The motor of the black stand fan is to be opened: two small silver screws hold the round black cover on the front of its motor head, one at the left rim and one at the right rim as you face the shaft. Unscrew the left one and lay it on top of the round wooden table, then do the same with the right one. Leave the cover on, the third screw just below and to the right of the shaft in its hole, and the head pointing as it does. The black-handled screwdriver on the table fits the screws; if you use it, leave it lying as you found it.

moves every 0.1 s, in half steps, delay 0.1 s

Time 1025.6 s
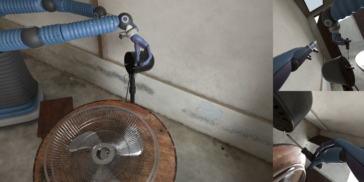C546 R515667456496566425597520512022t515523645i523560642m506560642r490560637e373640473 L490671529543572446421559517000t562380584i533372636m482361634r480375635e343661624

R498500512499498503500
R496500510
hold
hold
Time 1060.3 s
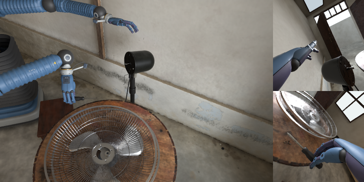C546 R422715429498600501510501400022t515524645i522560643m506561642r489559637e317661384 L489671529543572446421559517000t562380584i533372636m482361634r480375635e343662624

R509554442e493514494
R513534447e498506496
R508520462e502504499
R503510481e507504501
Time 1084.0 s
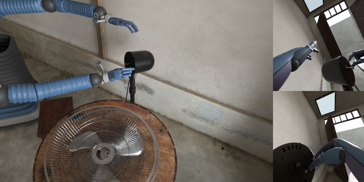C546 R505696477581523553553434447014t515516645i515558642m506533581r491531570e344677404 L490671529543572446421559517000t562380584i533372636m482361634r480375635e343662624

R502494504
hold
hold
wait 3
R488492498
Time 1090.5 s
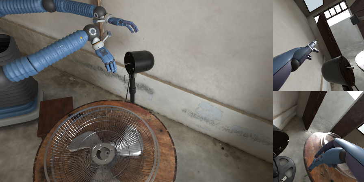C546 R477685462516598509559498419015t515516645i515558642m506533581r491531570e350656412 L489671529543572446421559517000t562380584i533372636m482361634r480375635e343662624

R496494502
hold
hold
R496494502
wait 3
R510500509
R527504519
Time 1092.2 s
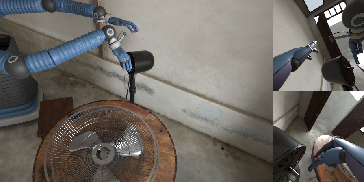C546 R499692474515598509559498419015t515516645i515558642m506533581r491531570e364657435 L489671529543572446421559517000t562380584i533372636m482361634r480375635e343661624

R510500509
hold
hold
hold
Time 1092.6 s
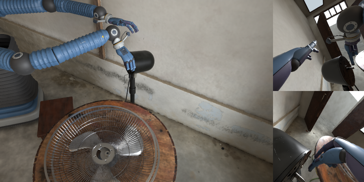C546 R502693476516598509559498419015t515516645i515558642m506533581r491531570e367657439 L490671529543572446421559517000t562380584i533372636m482361634r480375635e343661624

R498496501
hold
L494496500
R496494502
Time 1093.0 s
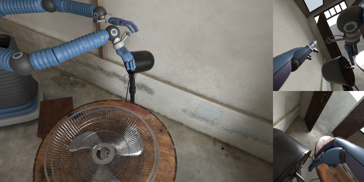C546 R503693476516598509559498419015t515516645i515558642m506533581r491531570e367657440 L490671529543572446421559517000t562380584i533372636m482361634r480375635e343662624

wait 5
R498496501
hold
hold
R499494503
hold
hold
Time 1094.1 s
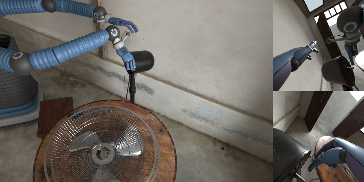C546 R503693476516598509559498419015t515516645i515558642m506533581r491531570e367657440 L489671529543572446421559517000t562380584i533372636m482361634r480375635e343662624

R499496503
R502496506
R503496507
R503496507
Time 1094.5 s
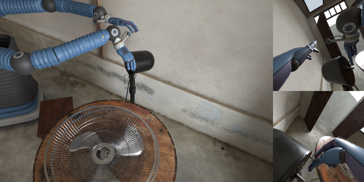C546 R504693477516598509559498419015t515516645i515558642m506533581r491531570e367657441 L489671529543572446421559517000t562380584i533372636m482361634r480375635e343662624

R502496506
R502496506
R503496507
R503496507
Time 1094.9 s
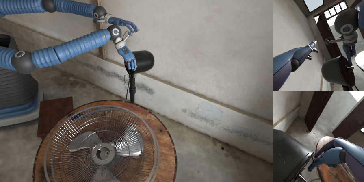C546 R505693478516598509559498419015t515516645i515558642m506533581r491531570e368657442 L489671529543572446421559517000t562380584i533372636m482361634r480375635e343662624

hold
hold
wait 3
R499496503
hold
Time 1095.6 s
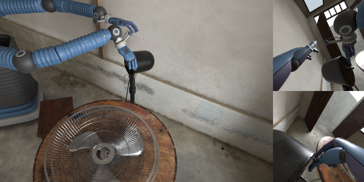C546 R505693478516598509559498419015t515516645i515558642m506533581r491531570e368657444 L489671529543572446421559517000t562380584i533372636m482361634r480375635e343662624

R499496503
hold
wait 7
R497496503
R495496504
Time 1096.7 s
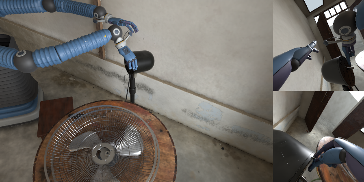C546 R506693479516598509559498419015t515516645i515558642m506533581r491531570e369657444 L489671529543572446421559517000t562380584i533372636m482361634r480375635e343662624

hold
hold
hold
hold
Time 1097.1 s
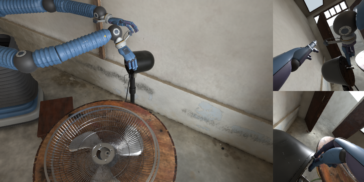C546 R505693479516598509559498419015t515516645i515558642m506533581r491531570e369657444 L489671529543572446421559517000t562380584i533372636m482361634r480375635e343662624

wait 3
Rt499503500
hold
Rt499503500
Rt499503500
hold
Rt499503500
hold
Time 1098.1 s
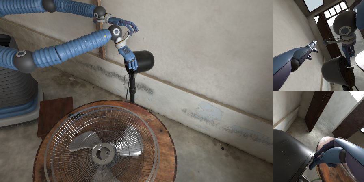C546 R505693479516598509559498419010t516521645i515558642m506534581r491531570e369657444 L489671529543572446421559517000t562380584i533372636m482361634r480375635e343662624

Rt499502499
Rt499502499
Rt499503500
Rt499504500
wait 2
Rt500506500
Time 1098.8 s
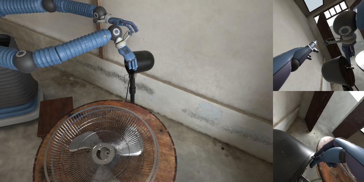C546 R505693479516598509559498419005t516527645i515558642m506535581r491531570e369657444 L489671529543572446421559517000t562380584i533372636m482361634r480375635e343662624

Rt500506500
Rt500506500
Rt500506500
Rt500506500
hold
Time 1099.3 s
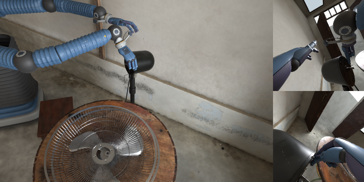C546 R505693479516598509559498419000t517533645i515559642m506535581r491531570e369657444 L489671529543572446421559517000t562380584i533372636m482361634r480375635e343662624

Rt500504499
hold
Rt500504499
Rt500506499
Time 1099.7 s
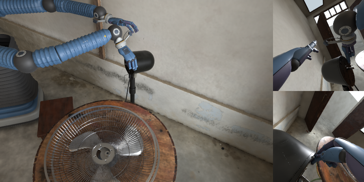C546 R505693479516598509559498419000t517535644i515559642m506535581r491531570e369657444 L489671529543572446421559517000t562380584i533372636m482361634r480375635e343662624

Rt500506499
Rt500506499
Rt500506499
Rt500506499
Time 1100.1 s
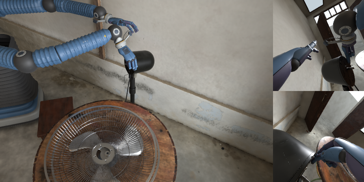C546 R505693479516598509559498419000t518538644i515559642m506535581r491531570e369657444 L489671529543572446421559517000t562380584i533372636m482361634r480375635e343662624

hold
Rt500506499
R496494500
hold
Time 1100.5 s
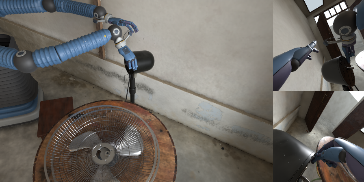C546 R505693479516598509559498419000t518539643i515560642m506535581r491531570e369657444 L489671529543572446421559517000t562380584i533372636m482361634r480375635e343662624

hold
hold
hold
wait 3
R496496502
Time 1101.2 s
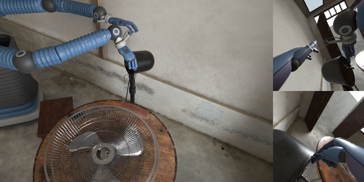C546 R505693479516598509559498419000t518539643i515560642m506535581r491531570e369657444 L489671529543572446421559517000t562380584i533372636m482361634r480375635e343662624

hold
R496496502
hold
hold
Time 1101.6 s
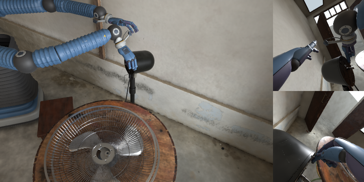C546 R505693479516598509559498419000t518539643i515560642m506535581r491531570e368657444 L489671529543572446421559517000t562380584i533372636m482361634r480375635e343662624

hold
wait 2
R496494502
hold
R495496504
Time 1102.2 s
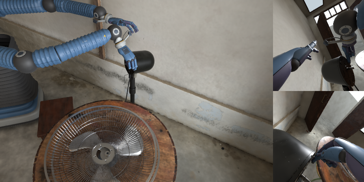C546 R505693479516598509559498419000t518540643i515560642m506535581r491531570e368657444 L489671529543572446421559517000t562380584i533372636m482361634r480375635e343662624

hold
hold
hold
Rt500504499
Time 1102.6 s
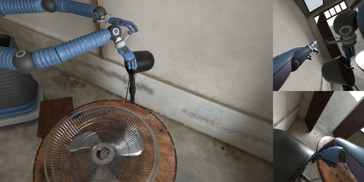C546 R505693479516598509559498419000t518541643i515561642m506535581r491531570e368657443 L489671529543572446421559517000t562380584i533372636m482361634r480375635e343662624

Rt500505499
hold
hold
Ri500496499
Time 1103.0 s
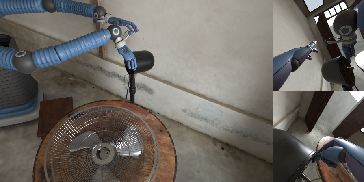C546 R505693480516598509559498419000t518542643i515561643m506535581r491531570e368657444 L489671529543572446421559517000t562380584i533372636m482361634r480375635e343662624

R496494500
hold
hold
hold
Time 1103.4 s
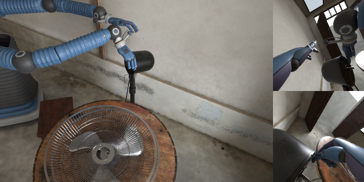C546 R504693479516598509559498419000t518542643i515561643m506535581r491531570e368657443 L489671529543572446421559517000t562380584i533372636m482361634r480375635e343662624

hold
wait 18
R496496500
hold
R496494500
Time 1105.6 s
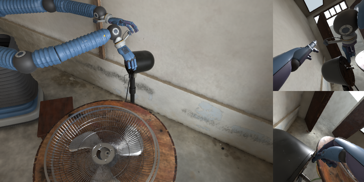C546 R504693479516598509559498419000t518542643i515561643m506535581r491531570e368657443 L489671529543572446421559517000t562380584i533372636m482361634r480375635e343662624

R493494499
R493494499
R493494499
R490494498t500503500
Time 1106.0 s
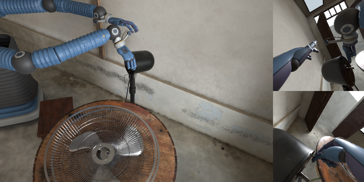C546 R504693479516598509559498419000t518543642i515559642m506535581r491531570e368657442 L489671529543572446421559517000t562380584i533372636m482361634r480375635e343662624

R490492496t500504500
R490492498
hold
hold
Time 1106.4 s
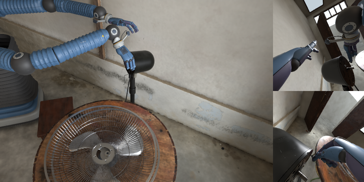C546 R502693478516598509559498419000t519546642i515559642m506535581r491531570e367658440 L489671529543572446421559517000t562380584i533372636m482361634r480375635e343662624

R494494500
R490494498
R488492496
R488494496
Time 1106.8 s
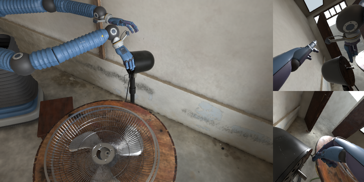C546 R501692478516598509559498419000t519546642i515559642m506535581r491531570e367658439 L490671529543572446421559517000t562380584i533372636m482361634r480375635e343662624

hold
hold
hold
Rt499494501
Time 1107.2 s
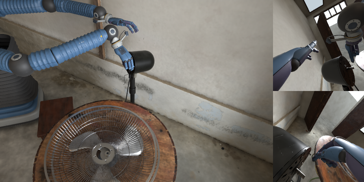C546 R500692477516598509559498419000t519546642i515559642m506535581r491531570e366658438 L489671529543572446421559517000t562380584i533372636m482361634r480375635e343662624

hold
Rt499494501
Rt499494501
Rt499494500
Rt499494500
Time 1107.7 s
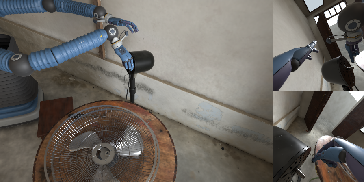C546 R500692477516598509559498419000t518541643i515558642m506534581r491531570e366658438 L489671529543572446421559517000t562380584i533372636m482361634r480375635e343662624

Rt499494500
Rt499496500
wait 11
R501494502499500498500t499498500
R503496503497500497500
R508498503495500498500
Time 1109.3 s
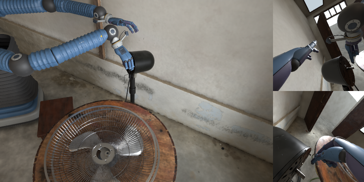C546 R501692477517598508559497419000t517537643i515558642m506534581r491531570e366658438 L489671529543572446421559517000t562380584i533372636m482361634r480375635e343662624

R510498504494500496500
R510498504494498496500
R509498505494498496500
R506496504
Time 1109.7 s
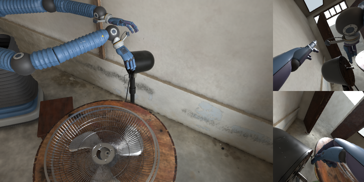C546 R503693478519598505559492420000t517537643i515558642m506534581r491531570e367658440 L489671529543572446421559517000t562380584i533372636m482361634r480375635e343662624

R503496503497500497500
hold
hold
hold
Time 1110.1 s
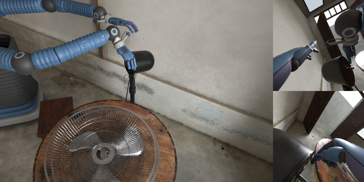C546 R505693478520598503559490420000t517537643i515558642m506534581r491531570e368658441 L489671529543572446421559517000t562380584i533372636m482361634r480375635e343662624

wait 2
R494494500t499495501
R491494499
R488494498t499495501
R488494498t498493500
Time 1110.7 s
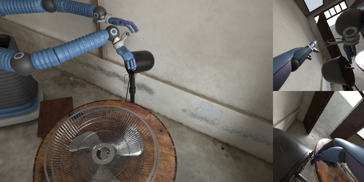C546 R504693477520598503559490420000t517535644i515558642m506533581r491531570e367658440 L489671529543572446421559517000t562380584i533372636m482361634r480375635e343662624

R491494499t498493500
Rt498493500
hold
Rt498495500
Rt498495500
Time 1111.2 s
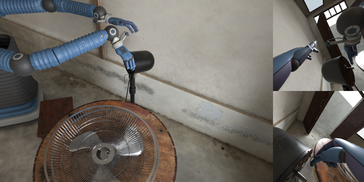C546 R503693477520598503559490420001t516529644i515558642m506533581r491531570e367658439 L489671529543572446421559517000t562380584i533372636m482361634r480375635e343662624

Rt498495500
Rt498495500
Rt498495500
Rt499495500
Rt499495500
Rt499495500
Rt498495500
Rt498495500
Rt498495500
Rt499495500
Rt499496500
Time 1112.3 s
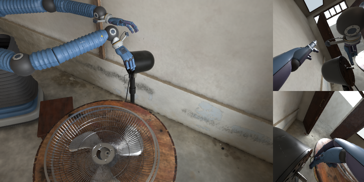C546 R503693477520598503559490420008t515522644i515558642m506533581r491531570e367658439 L489671529543572446421559517000t562380584i533372636m482361634r480375635e343662624

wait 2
R502496504
R504496505
R505496507
R505496507
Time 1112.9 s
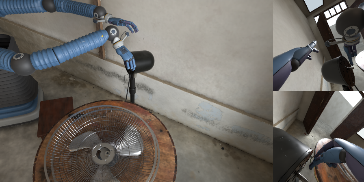C546 R503693477520598503559490420010t515521644i515558642m506533581r491531570e367658440 L489671529543572446421559517000t562380584i533372636m482361634r480375635e343662624

R508496508
R507496506
hold
hold
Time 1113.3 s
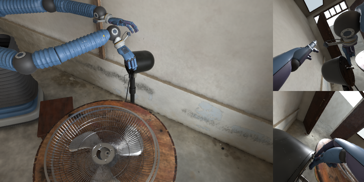C546 R505693479520598503559490420010t515521644i515558642m506533581r491531570e368658443 L489671529543572446421559517000t562380584i533372636m482361634r480375635e343662624

hold
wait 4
R499496503
hold
hold
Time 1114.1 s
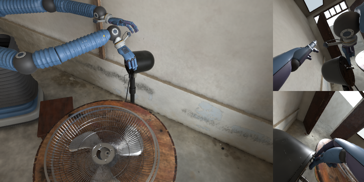C546 R506694479520598503559490420010t515521644i515558642m506533581r491531570e368658443 L489671529543572446421559517000t562380584i533372636m482361634r480375635e343662624

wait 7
R499494503
hold
hold
hold
R496496502
R495496504
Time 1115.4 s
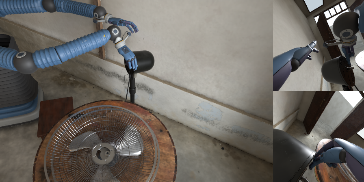C546 R506693479520598503559490420010t515521644i515558642m506533581r491531570e368658443 L489671529543572446421559517000t562380584i533372636m482361634r480375635e343662624

R494496507
R494494507
hold
hold
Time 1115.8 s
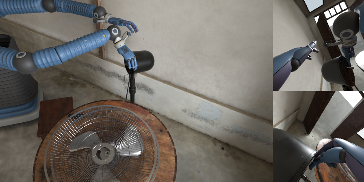C546 R505694480520598503559490420010t515521644i515559642m506533581r491531570e368659443 L489671529543572446421559517000t562380584i533372636m482361634r480375635e343662624

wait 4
Rt500506500
Rt500509501
Rt500509500
Rt500508500
hold
